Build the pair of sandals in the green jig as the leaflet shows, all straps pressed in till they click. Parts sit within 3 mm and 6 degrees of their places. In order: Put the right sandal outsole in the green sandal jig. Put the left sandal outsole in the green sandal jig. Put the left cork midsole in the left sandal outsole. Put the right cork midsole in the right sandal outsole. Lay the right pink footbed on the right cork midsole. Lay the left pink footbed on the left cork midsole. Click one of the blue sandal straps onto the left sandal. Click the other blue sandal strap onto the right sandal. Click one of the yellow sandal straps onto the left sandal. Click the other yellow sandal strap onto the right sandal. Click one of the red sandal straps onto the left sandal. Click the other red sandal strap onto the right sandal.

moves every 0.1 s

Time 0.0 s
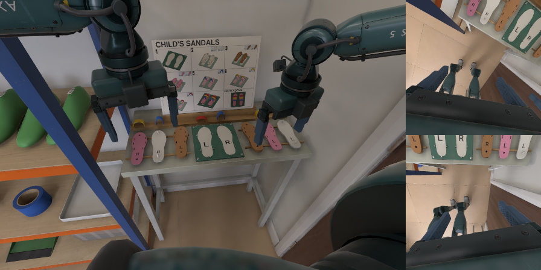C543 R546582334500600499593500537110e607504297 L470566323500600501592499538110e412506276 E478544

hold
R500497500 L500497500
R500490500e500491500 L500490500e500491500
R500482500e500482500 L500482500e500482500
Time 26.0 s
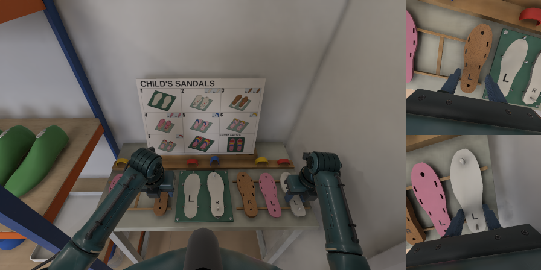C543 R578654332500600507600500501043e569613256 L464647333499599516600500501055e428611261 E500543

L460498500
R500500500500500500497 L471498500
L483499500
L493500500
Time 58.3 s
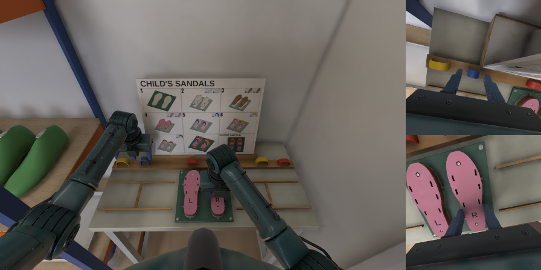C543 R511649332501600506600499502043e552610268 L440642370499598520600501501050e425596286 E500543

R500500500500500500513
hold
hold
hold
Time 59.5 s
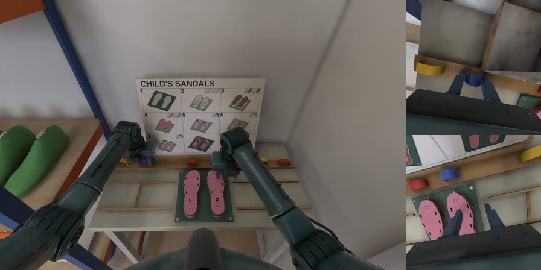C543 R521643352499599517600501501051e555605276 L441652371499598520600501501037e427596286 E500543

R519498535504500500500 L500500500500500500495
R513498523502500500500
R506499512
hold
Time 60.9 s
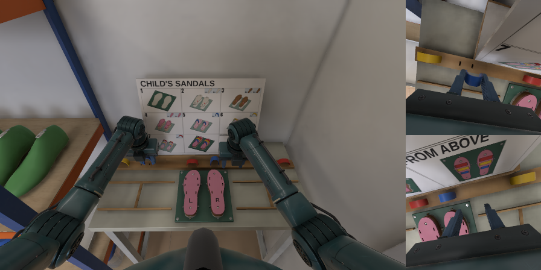C543 R526643360499598520600501500051e557601282 L448644365499598520600501501035e428599283 E500543

L542497470
L543497470500501499500e512512486
L544497470
L544497469
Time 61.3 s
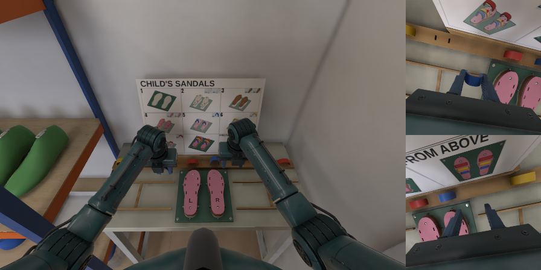C543 R526643360499598520600501500051e557601282 L466643353499598521600501500035e434605276 E500543

L543497469499500500500
L541498471
L538498474
L529501479
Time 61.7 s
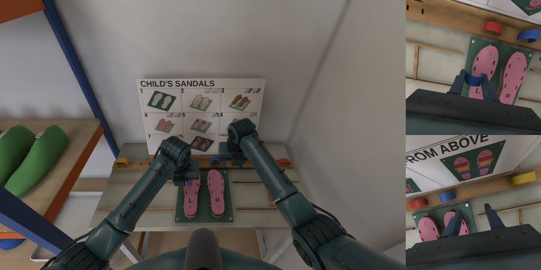C543 R526643360499598520600501500051e557601282 L482642342499598520600501501035e442608271 E500543

L518504487
L508505494
hold
L500501500
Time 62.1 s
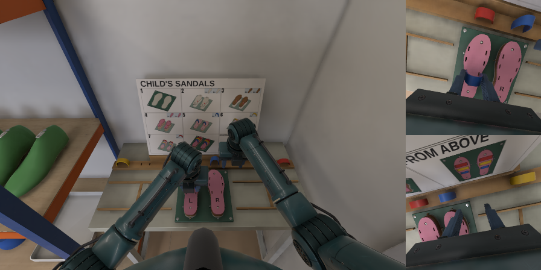C543 R526643360499598520600501500051e557601282 L489643337499598520600501500035e444609269 E500543

hold
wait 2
L499503500
L499506500
L499506500
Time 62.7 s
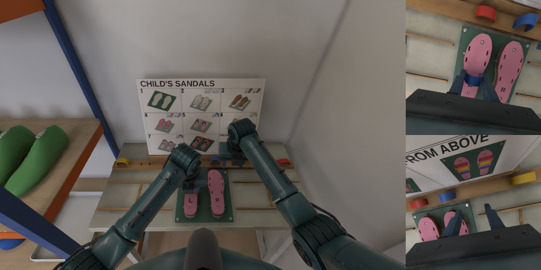C543 R526643360499598520600501500051e557601282 L489645337499598520600501500035e444610269 E500543

L500505500
L500505500
L500504500
L499503500
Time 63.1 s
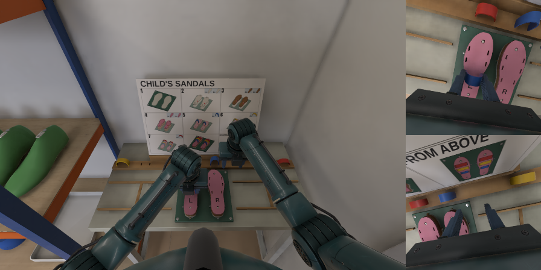C543 R526643360499598520600501500051e557601282 L488647337499598520600501500035e444610268 E500543

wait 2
L500500500
hold
L500502500
L500505500
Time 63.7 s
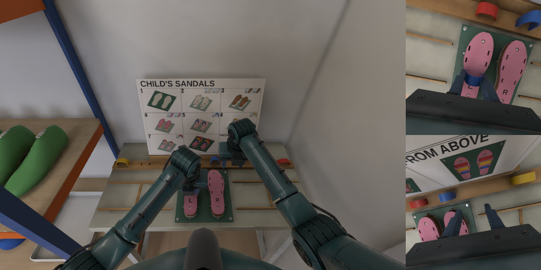C543 R526643360499598520600501500051e557601282 L488647337499598520600501500035e444610268 E500543

L500507500
L500507500
L500508500
L500510500
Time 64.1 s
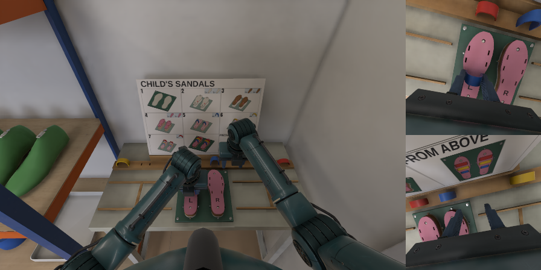C543 R526642361499598520600501500051e557601283 L489648337499598521600501500035e444610268 E500543

hold
hold
L499506500
L499502500
L500499500
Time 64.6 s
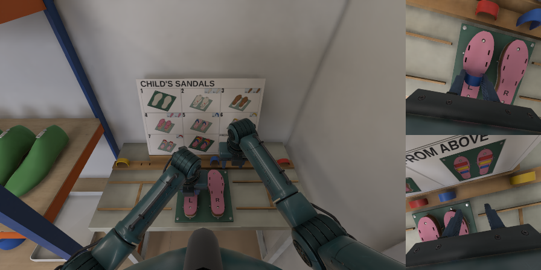C543 R526643360499598520600501500051e557601282 L488648337499598520600501500035e444610268 E500543

L500497500
hold
hold
hold
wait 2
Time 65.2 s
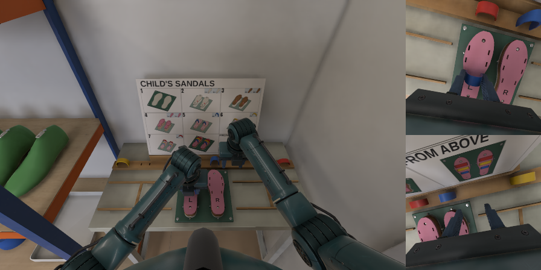C543 R526643360499598520600501500051e557601282 L488648337499598520600501500035e444610268 E500543

L500502500
L500504500500501500513
hold
L500501500500500500500
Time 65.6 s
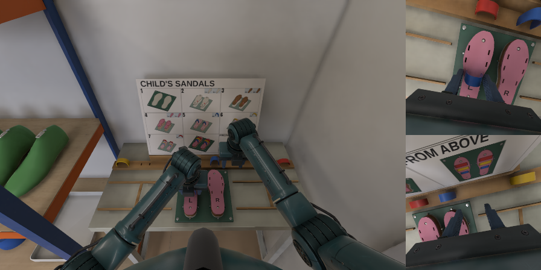C543 R526643360499598520600501500051e557601282 L488648337499598520600501500048e444610268 E500543

hold
L500498500
L500490500
L500481500500500500514
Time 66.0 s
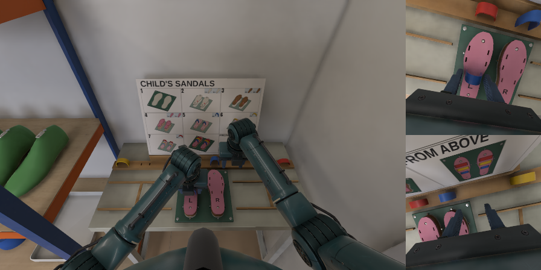C543 R526643360499598520600501500051e557601282 L488647337499598520600501500048e444610268 E500543

L499474501
R499499501 L495472502
R492497506 L484479508
R483494512501500500500 L471490514
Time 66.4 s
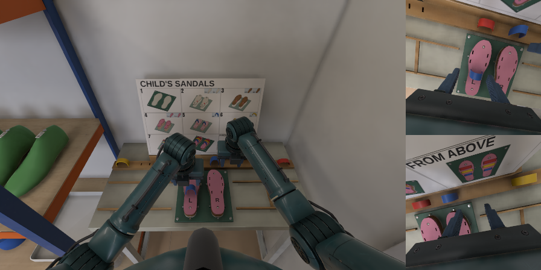C543 R523642362499598520600501500051e556600283 L484636339499598520600501500062e443608271 E500543

R472495519 L460499520
R465499524 L454503523
R472503519 L452506524
R484505511 L452506524
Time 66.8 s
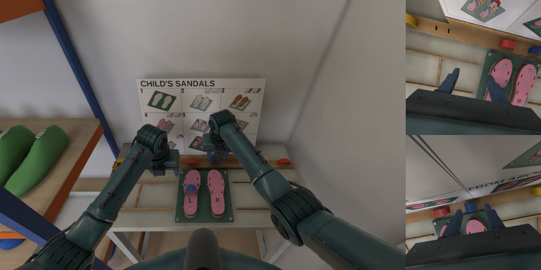C543 R513641370500598520600500500051e546592291 L467637347499598520600501500062e434606273 E500543

R494504505 L451505524
L451505524
L451506524
L451505524501499501500
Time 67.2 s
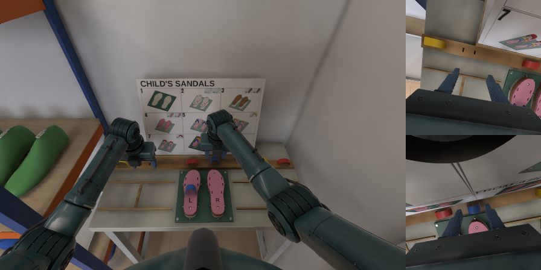C543 R511642371499598520600500500051e544590292 L444640359499598519600501500062e424602277 E500543

L452505523
L451505524
L455506522
L460506519
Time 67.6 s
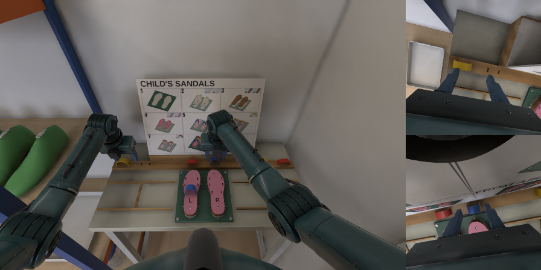C543 R511642371499598520600501500051e544590292 L426642367499598520600501501062e418596282 E500543

L473507513
L486507507
L495505502
hold
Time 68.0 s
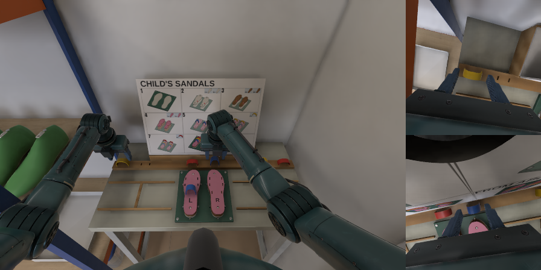C543 R511642371499598520600501500051e544590292 L418644371499598520600501501062e416593285 E500543

hold
hold
R499510500
R499520500500500500495
R499522500
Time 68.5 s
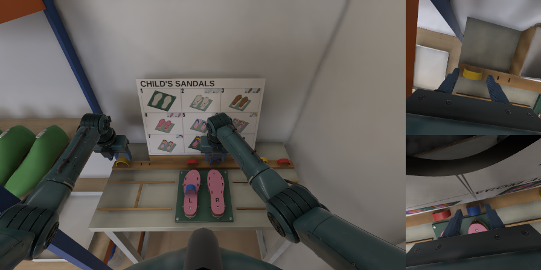C543 R511647371499598520600501500049e543590292 L418644371499598520600501501062e416593285 E500543

R500517500
R500511500500499500497
hold
R500501501500500500500
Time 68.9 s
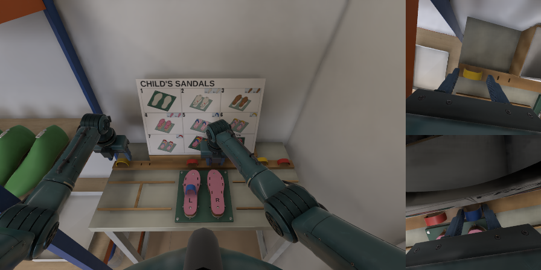C543 R511652371499598520600500501043e543590292 L418644371499598520600501501062e416593285 E500543

hold
R500500500500500500495
hold
R500500500500500500495
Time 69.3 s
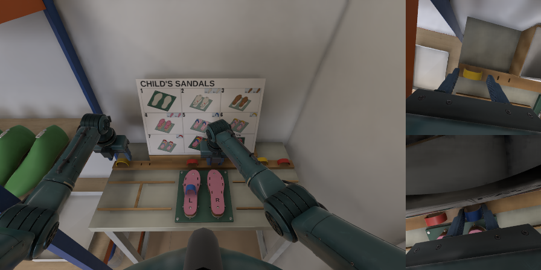C543 R511652371499598520600500501038e542590292 L418644371499598520600501501062e416593285 E500543

R500500500
hold
R500500500500500500495
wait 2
R500491500
R500482499
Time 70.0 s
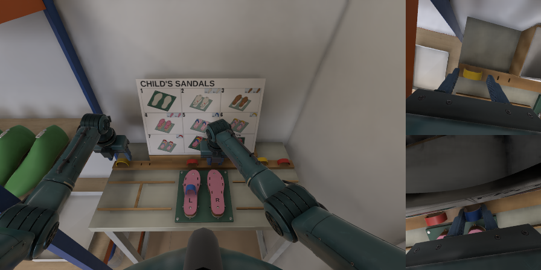C543 R511650371499598520600500501036e543590292 L418644371499598520600501501062e416593285 E500543

R500478495
R501480488
R501486475
R500494461e515527474
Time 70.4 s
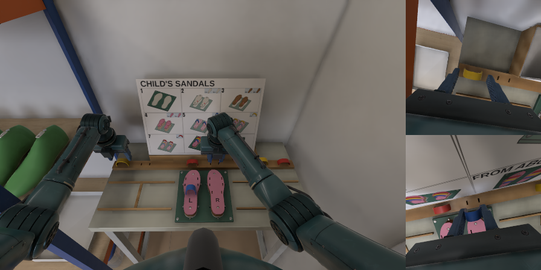C543 R511642366499598521600501501036e546595288 L418645371499598520600501501062e416593285 E500543

R500500452 L500500500
R501503450
R501504453
R500504459
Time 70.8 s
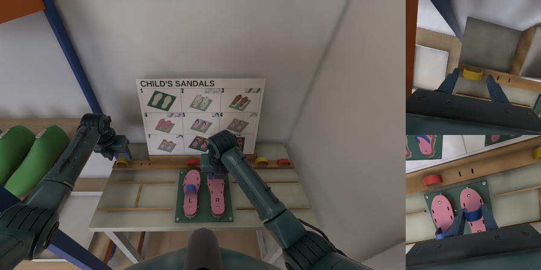C543 R511642346499598521600501501036e552607274 L418645371499598520600501501062e416593285 E500543

R499503471
R500502483
R500501493
R500501497
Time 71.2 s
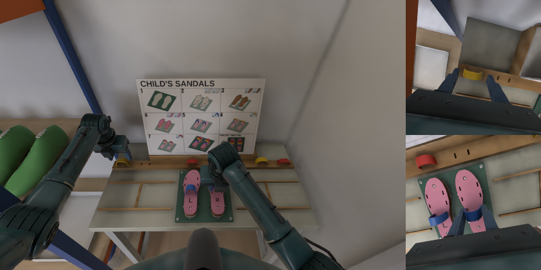C543 R511643337499598520600501501036e554610267 L418644371499598520600501501062e416593285 E500543

hold
hold
hold
R500502499500499500500
R500505499
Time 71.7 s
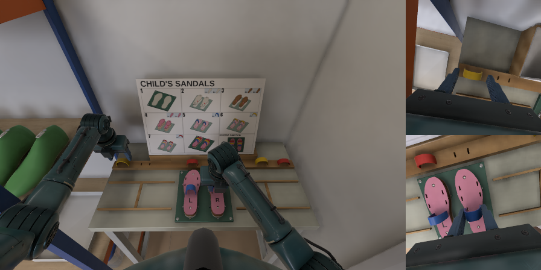C543 R511643337499598520600501501036e554610267 L418644371499598520600501501062e416593285 E500543

R500506499
R500504500
R500504500
R500505500
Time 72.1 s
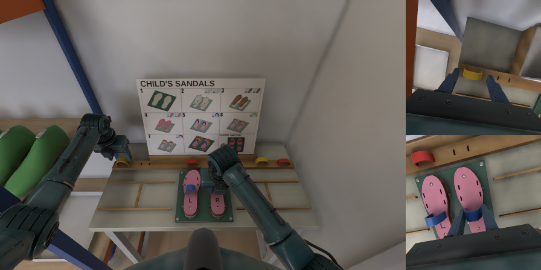C543 R511645336499598520600501502036e554610266 L418645371499598520600501501062e416593285 E500543

hold
hold
hold
R500502500
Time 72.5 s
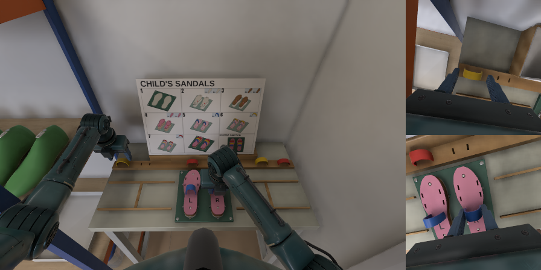C543 R511646336499598520600500502036e554611266 L418645371499598520600501501062e416593285 E500543

R500505500
R500507500
R500507500
R500508499
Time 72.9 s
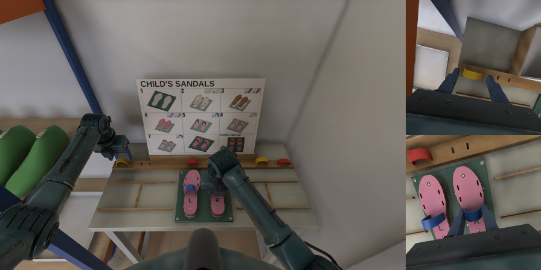C543 R511648337499598521600501502036e554611266 L418644371499598520600501501062e416593285 E500543

R501509499
R501510499
hold
R501505500
R501502500
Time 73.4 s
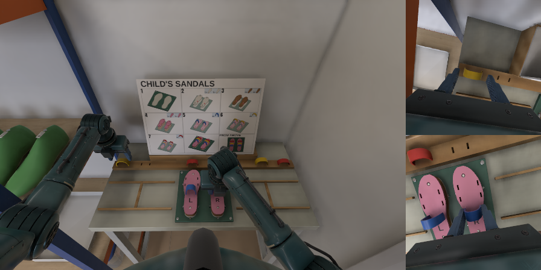C543 R511648337499598521600501502036e554611266 L418644371499598520600501501062e416593285 E500543

R501499500
R501497500
R500497500
hold
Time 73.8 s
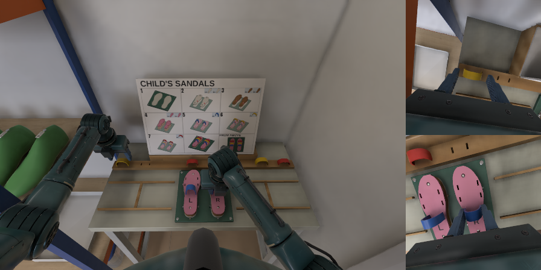C543 R511647336499598520600500502036e554611266 L418644371499598520600501501062e416593285 E500543

hold
R500499500
hold
hold
hold
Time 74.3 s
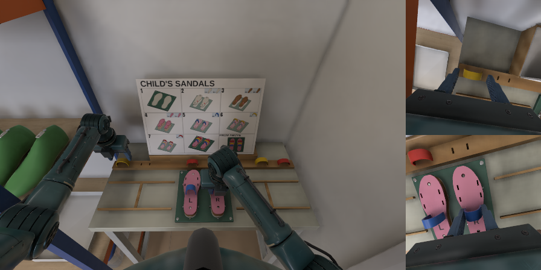C543 R511647336499598520600501502036e554611266 L418644371499598520600501501062e416593285 E500543

R500502500
R500504500500500500513
hold
hold
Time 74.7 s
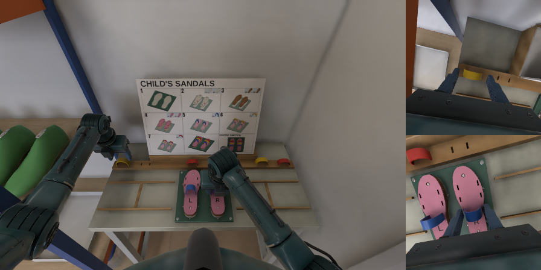C543 R511648336499598520600501502049e554611266 L418644371499598520600501501062e416593285 E500543

hold
R500499500 L500501500
R500490500 L500508499
R500479500500500500514 L500515498500500500495
R501472501 L500517498
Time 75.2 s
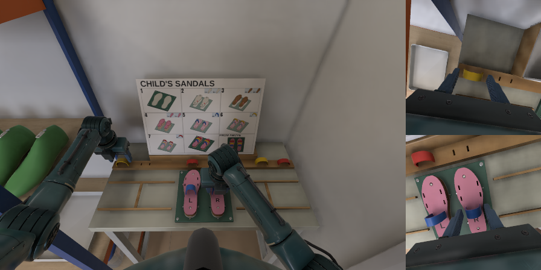C543 R511644336499598520600500502052e554610267 L418648371499598520600501501058e417594284 E500543

R505472504 L500514499
R517482513 L501509500
R530493522 L501504500500500499495
R539502528
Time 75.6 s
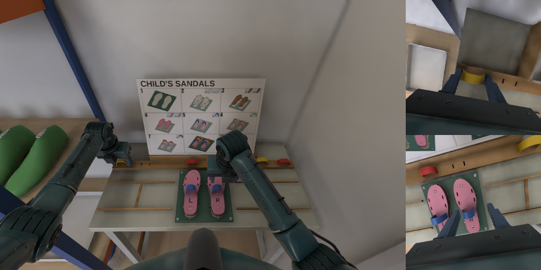C543 R518636341499598520600501502063e556608271 L418652370499598520600501501052e418595284 E500543

R543506532 L499500500500500500495
R545508534500501500500
R546508534 L500500500500500500495
R545508533
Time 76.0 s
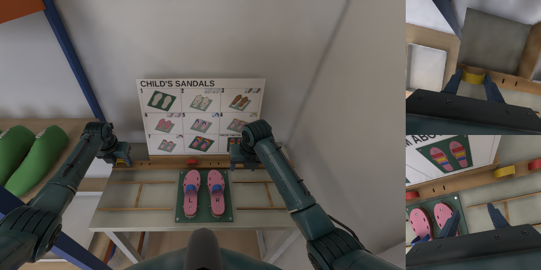C543 R537639355499598520600501501063e565604277 L418652370499598520600501501049e418595284 E500543

R545508533 L500500500500500500495
R543508531
R537508527
R525509518
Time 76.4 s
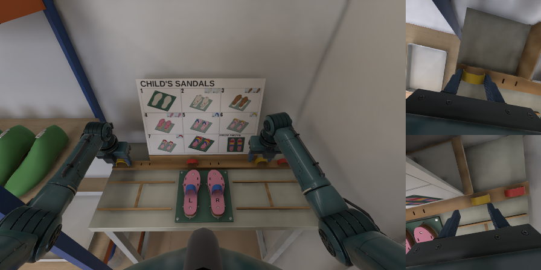C543 R554642369499598520600501501063e570597285 L418652370499598520600501501049e418595284 E500543

R514509510
R506506504
hold
hold
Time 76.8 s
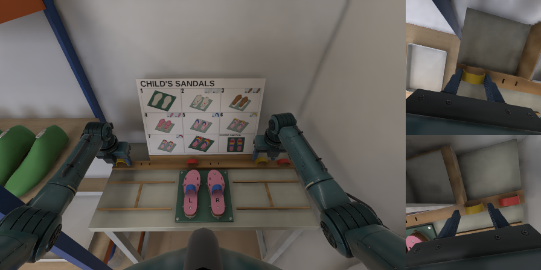C543 R558645371499598520600501501063e571596287 L418652370499598520600501501049e418595284 E500543

hold
L500491500
L502482500
L508481497
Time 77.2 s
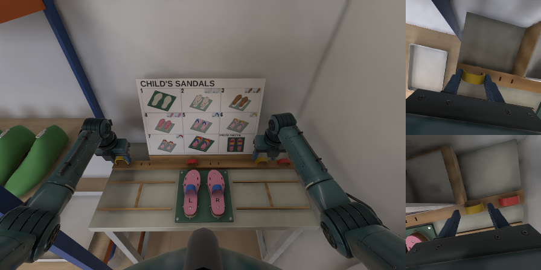C543 R558645371499598520600500501063e571596286 L418648370499598520600501501049e417594284 E500543

L517487494
L531493488
L544496484e509512490
L550498481
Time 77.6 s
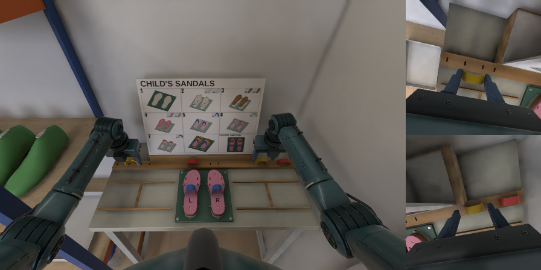C543 R558645371499598520600500501063e571596286 L430644366499598521600501501049e419598281 E500543

L552498480
L552498481
L552498481500501500500
L552498481
